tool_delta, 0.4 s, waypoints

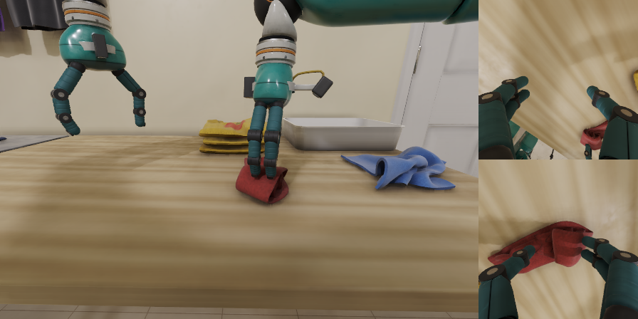R 49 104 324, -3 99 -10, -31 -10 -95, 72, tips 0 -45 145, 12 44 146, -12 44 146. L -237 45 376, 1 100 0, 69 -1 72, 91, tips 0 54 146, 12 -54 147, -12 -54 147. Base. Head 0 17. Camera 928, 0 30 96, 100 0 0

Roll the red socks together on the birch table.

R499500517503500500498t500501500i500499500m500499500 L500500500500500500501t500500500i500500500 B500500500
